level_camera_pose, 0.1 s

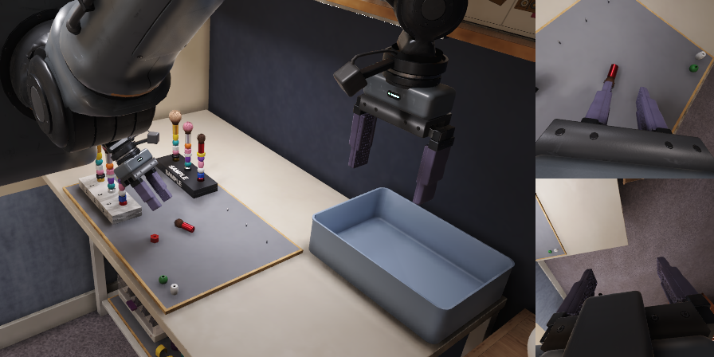R 176 306 573, 0 100 0, 63 0 -78, 94. L -210 696 1089, 62 74 -26, -37 -2 -93, 38. Base. Camera 792, 4 49 87, 100 -7 0
R544577393500600500563500422094 L447674522562574474463498407038 B500500500

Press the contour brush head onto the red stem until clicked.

L454677525554579472454499411038
